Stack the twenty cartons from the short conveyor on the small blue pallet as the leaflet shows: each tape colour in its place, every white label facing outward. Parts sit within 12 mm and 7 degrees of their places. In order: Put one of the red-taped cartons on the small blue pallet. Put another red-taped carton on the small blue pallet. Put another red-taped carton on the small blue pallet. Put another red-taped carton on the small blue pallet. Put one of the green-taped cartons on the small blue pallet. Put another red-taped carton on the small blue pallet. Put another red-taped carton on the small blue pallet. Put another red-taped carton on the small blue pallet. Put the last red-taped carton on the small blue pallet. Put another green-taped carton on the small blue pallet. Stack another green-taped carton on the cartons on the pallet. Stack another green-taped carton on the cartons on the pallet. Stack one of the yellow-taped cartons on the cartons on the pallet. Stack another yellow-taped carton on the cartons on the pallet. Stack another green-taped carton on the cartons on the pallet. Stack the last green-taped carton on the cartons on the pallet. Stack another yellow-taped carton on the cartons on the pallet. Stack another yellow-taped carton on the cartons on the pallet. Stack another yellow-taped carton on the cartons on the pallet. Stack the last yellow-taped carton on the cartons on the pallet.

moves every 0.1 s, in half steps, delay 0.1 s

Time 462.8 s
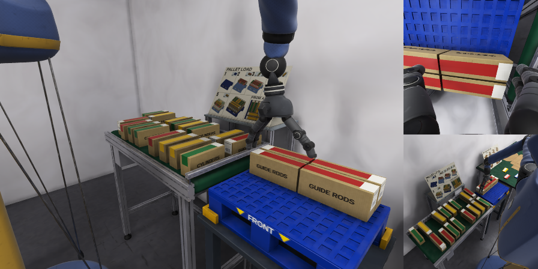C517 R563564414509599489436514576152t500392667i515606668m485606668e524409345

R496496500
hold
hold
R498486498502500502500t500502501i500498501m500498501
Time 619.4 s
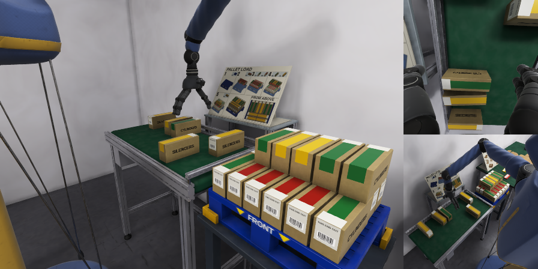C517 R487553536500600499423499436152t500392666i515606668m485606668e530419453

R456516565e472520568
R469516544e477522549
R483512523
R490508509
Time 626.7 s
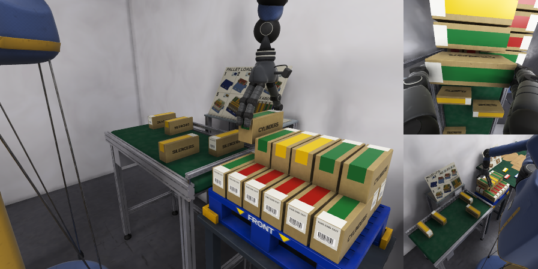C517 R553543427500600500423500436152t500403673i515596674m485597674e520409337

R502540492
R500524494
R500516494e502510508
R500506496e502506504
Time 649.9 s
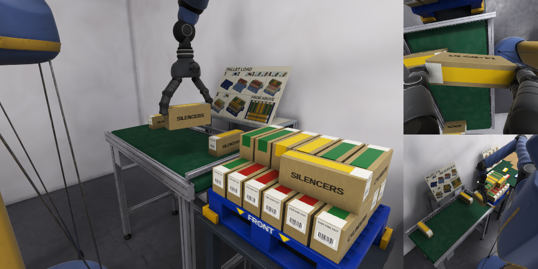C517 R493533447500600501409500459152t500404673i515596674m485596674e527409350

R566476396500540500500e419488359
R566480392500542500500e414488365
R571482386498544498500e412490375
R571486384500544498500e411490385
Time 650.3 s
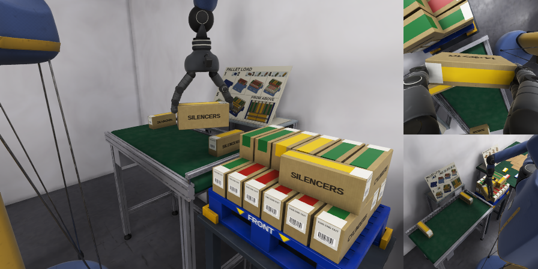C517 R507529425499600500401499488152t500404673i515596674m485596674e509406321

R571490386500542498500e414492403
R571492384498542500500e421492419
R571490386498542498500e426494430
R569492388500542498500e430494440
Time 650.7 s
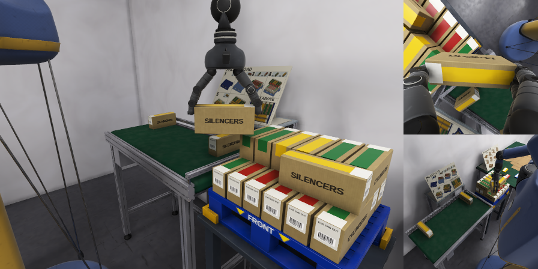C517 R523527400499600500402499520152t500404673i515596674m485596674e492404302

R571492386500544498500e437496450
R573492383500544498500e446498461
R571492388498542498500e458496468
R572492390498542498500e466500476
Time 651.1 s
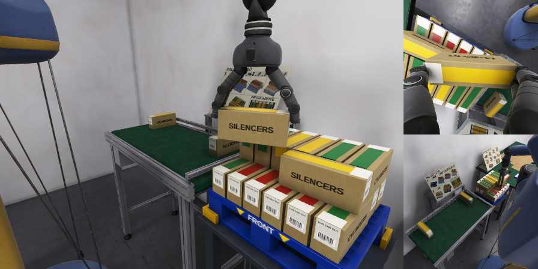C517 R539526376499600501413499549152t500404673i515596674m485596674e479404292

R566494398498540498500e477498483
R557500408498534498500t500527509i500476508m500474509e485506491
R544502429498528498500e500494502
R531506450498520498500e508474506
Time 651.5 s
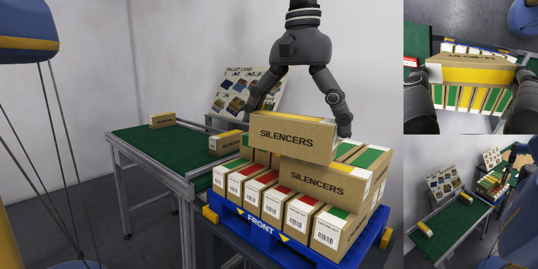C517 R553526355499600501430499571152t500404673i515596674m485596674e475403289

R520504473498512498500e515470509
R509506487e515484509
hold
R498500502
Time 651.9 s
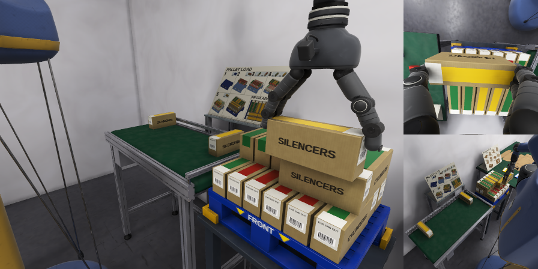C517 R557528349500600500436500576152t500403673i515596674m485596674e476399290

hold
hold
R498496504
hold
hold
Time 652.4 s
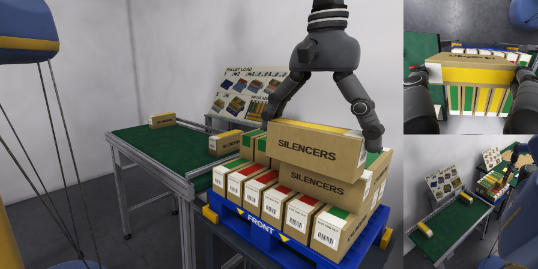C517 R557529349500600500435500576152t500403673i515596674m485596674e476399290

R500496506
hold
R498496506
hold
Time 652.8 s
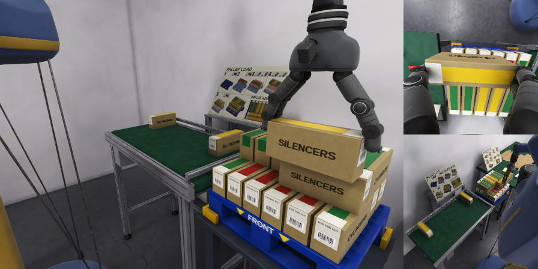C517 R557529350500600500435500576152t500403673i515596674m485596674e477399290

R498496502
hold
R498504502
R498512502500502500500
R498532502
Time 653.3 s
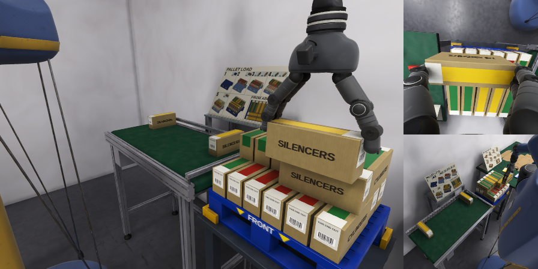C517 R557530350500600500436500577152t500403673i515596674m485596674e477399291

R498552500e519524511
R498564500e521532513
R500568500500502500500e527532514
R500560504e527528520
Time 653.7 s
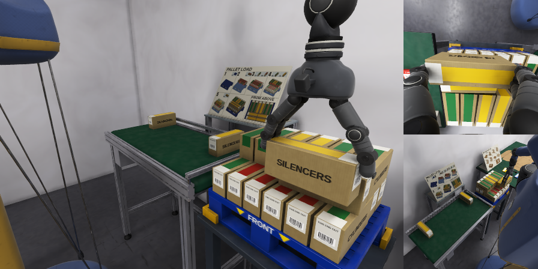C517 R557544349499600500436500577152t500403673i515596674m485596674e481404293

R502546506
R502532506
R502520506
R500512504
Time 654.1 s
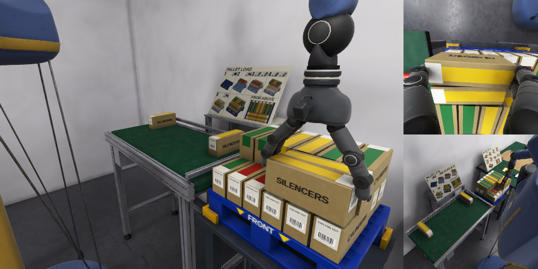C517 R558552350499600500437500577152t500403673i515596674m485596674e484407296

R500504502
hold
hold
R498498502t500524508i500479507m500476508
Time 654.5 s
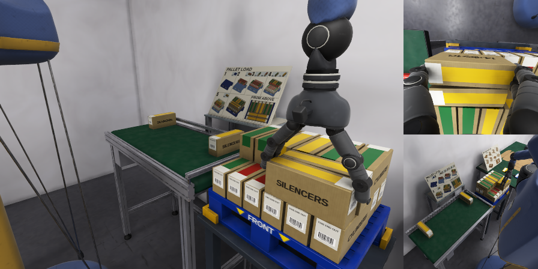C517 R558553350500600500437500577152t500403673i515596674m485596674e485407296

Rt500511504i500491504m500489504
R498496502t500499500i500501500m500501500
Rt500499499i500502499m500502499
Rt500498499i500503498m500503498
R498492502t500498498i500503497m500503497
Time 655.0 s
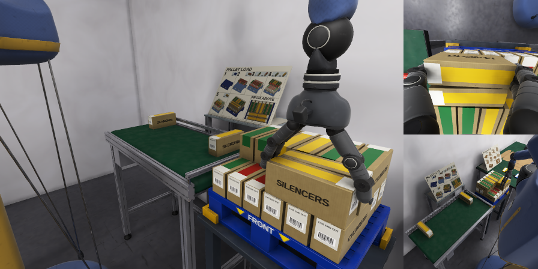C517 R558553350500600500437500577152t500399671i515599673m485599673e484407296

R498482502t500493495i500507494m500507495
R498472502t500492494i500510493m500508494
R496454502t500494496i500506496m500505497e494494494
R496438506500498500500t500498499i500501500e489490491
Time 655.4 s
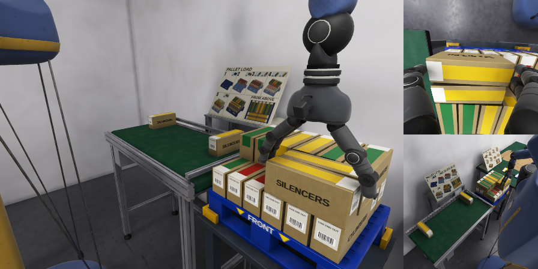C517 R558549350500600500437500577152t500393666i515606667m485605668e483405294

R494434526500492500500m500500501e498486498
R489442549500484500500t500501501i500499502
R483462585500472500500
R479482611500462502500e552498539
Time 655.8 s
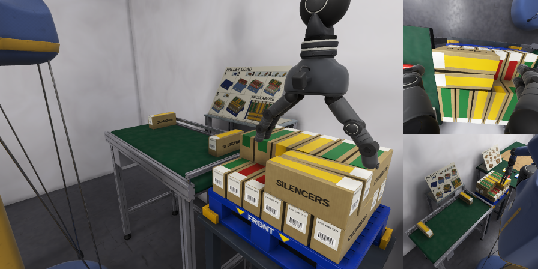C517 R556537357501600500430500572152t500392666i515606668m485606668e483402294

R474496632500456502500e567508554
R472500636500456500500e572506562
R470500636500456500500e572512566
R470498636500454500500e574510572
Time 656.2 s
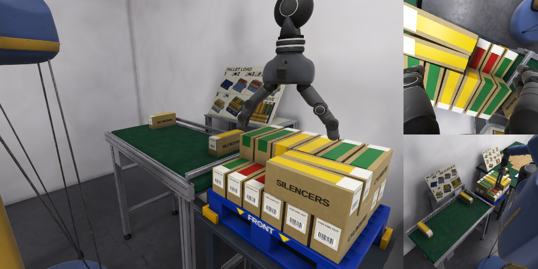C517 R551536384501600500412500547152t500392666i515606668m485606668e496403306

R470500636500454500500e577512582
R472500634500454500500e575512584
R470500636500454502500e574516592
R470498636500454502500e572514600
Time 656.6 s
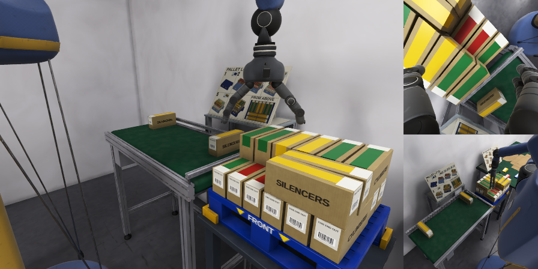C517 R545537412500600500401500514152t500392666i515606668m485606668e512405324

R470500634500454500500e568512602
R470500636502454500500
R470500634502454500500
R470502632500456500500
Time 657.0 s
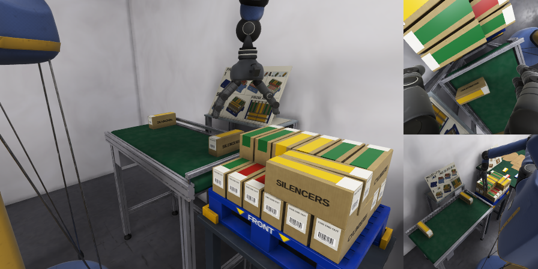C517 R539537441500600500402500480152t500392666i515606668m485606668e525408347

R472516626500458500500
R473530620502458500500
R477550610502462500500
R478564598502466498500e527524617
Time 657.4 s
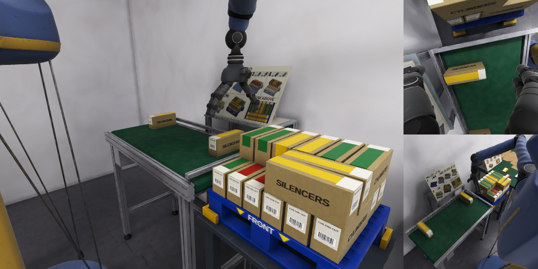C517 R533543468500600500413500451152t500392666i515606668m485606668e534412373

R481566577500474498500e520522603
R485554555502480498500e512516573
R492538529e505518542
R495520510502496500500e501512518
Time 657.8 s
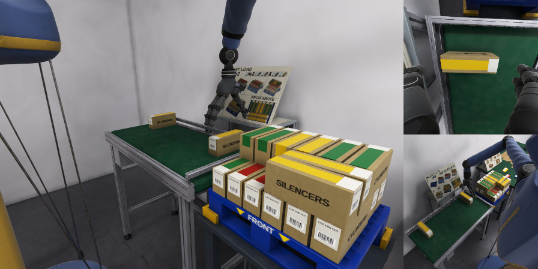C517 R530556483500600499423500436152t500392666i515606668m485606668e537416390

hold
R498502498
hold
hold
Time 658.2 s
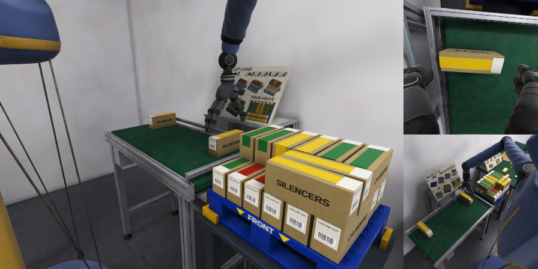C517 R530558483500600500424500435152t500392666i515606668m485606668e537417391

hold
hold
R496496498
R496496494
R496496494
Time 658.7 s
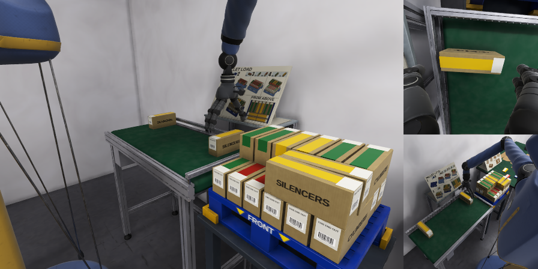C517 R530558483500600500424500435152t500392666i515606668m485606668e537417390

hold
R498496498
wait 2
R498504498
R498516498
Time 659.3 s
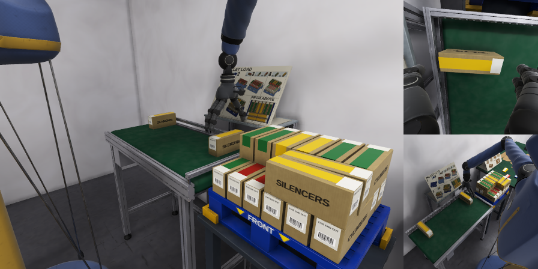C517 R530558483500600500424500435152t500392666i515606668m485606668e537417390

R498530500
R498540500
R498546498
R498544498
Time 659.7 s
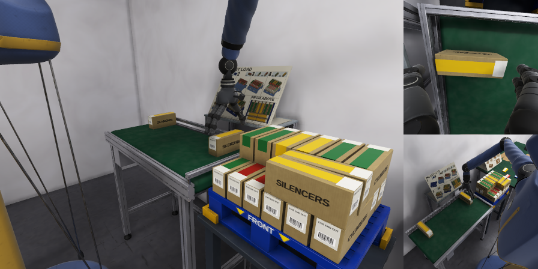C517 R530566483500600500424499435152t500392666i515606668m485606668e537420394

R496534498
R498520498
R498508498
hold
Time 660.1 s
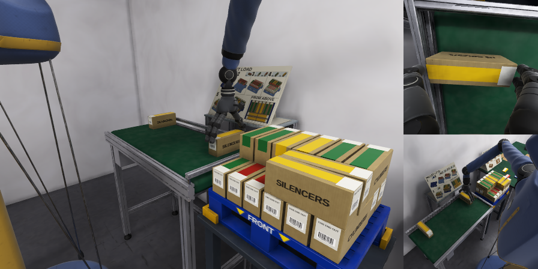C517 R530573483500600500424500435152t500392666i515606668m485606668e537422396

hold
hold
Rt500507505i500491506m500491506
R496498500t500511507i500488508m500488508
Rt500511507i500488508m500488508
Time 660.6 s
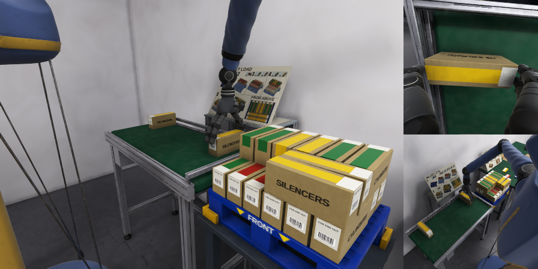C517 R530573483500600500424500435152t500395668i515603671m485603670e537422396

R498498500t500510506i500501499m500501499
Rt500502501i500495502m500495502
Rt500514506i500485506m500485506
Rt500525509i500473510m500473510
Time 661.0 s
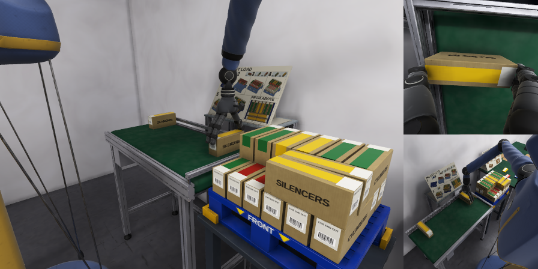C517 R530573483500600500424500435152t500400672i515601672m485601672e537422396

Rt500530510i500472510m500472510
Rt500530510i500473509m500473509
R498494500
R498484500
R498462498
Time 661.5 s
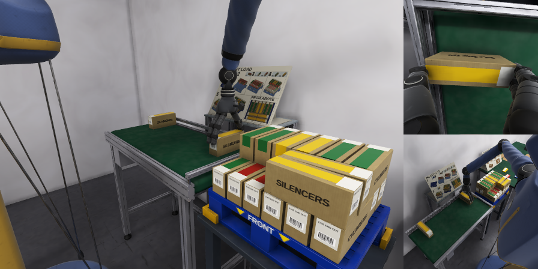C517 R530572483500600500424500435152t500403673i515596674m485596674e537422395

R498438498e501476480
R496412498e500468472
R496394496500504500500e498468462
R497386482500510500500e495466448
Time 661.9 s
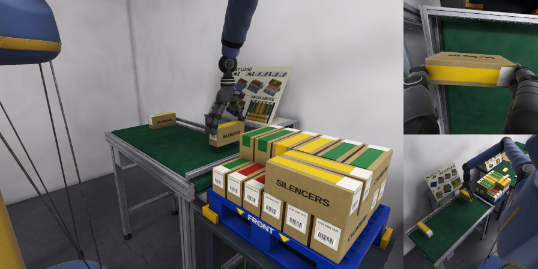C517 R530556482500600501423500436152t500403673i515596674m485596674e537416388

R500386464500520500500
R500398440498532500500
R501414420498542500500
R502434396498554502500
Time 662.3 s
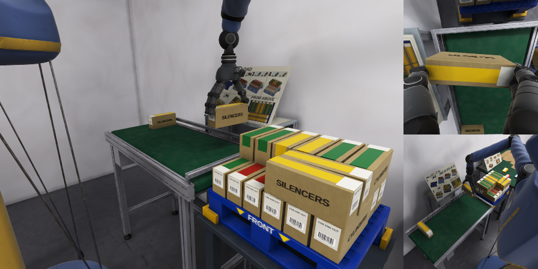C517 R531536471501600501411501454152t500403673i515596674m485596674e534410370

R503452382498564502500
R502466374498568502500
R502476368498570500500
R502482368500572500500e433492378
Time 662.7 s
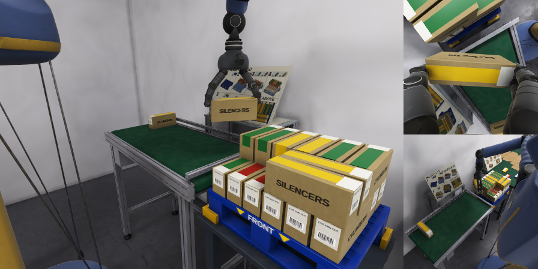C517 R532528445500600500400500501152t500403673i515596674m485596674e524407343

R502488368500572500500e429496382
R502490370500570502500e425496388
R500492370498568502500e422494395
R501494384500562500500e426496410
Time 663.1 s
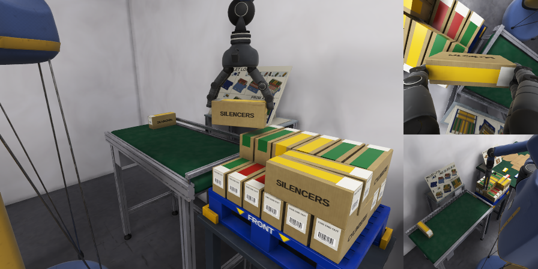C517 R533526417500600501414500550152t500403673i515596674m485596674e508406318

R502498402500552500500
R502502428500540500500e455482457
R501504448498528500500e477468477
R498506472498514500500
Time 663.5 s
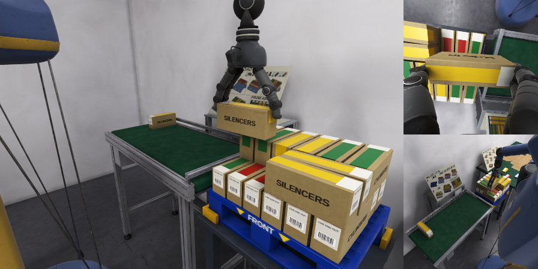C517 R534527401500600501434500575152t500403673i515596674m485596674e497402307

R497506490498506500500
R498502500
R498498500
hold
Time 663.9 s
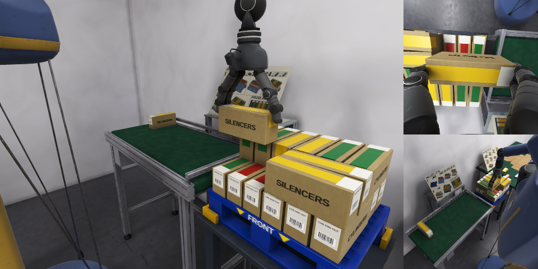C517 R534529399500600500436500577152t500403673i515596674m485596674e497401307

hold
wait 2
R498498502
R498498504
hold
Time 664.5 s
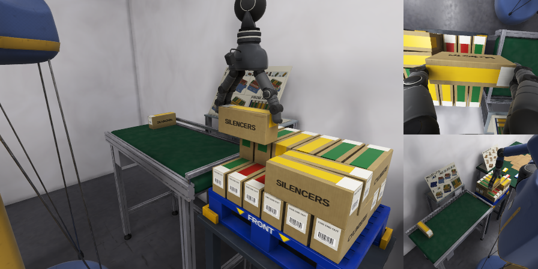C517 R534529399500600500436500577152t500403673i515596674m485596674e497401307

hold
hold
R498504500
R498518500
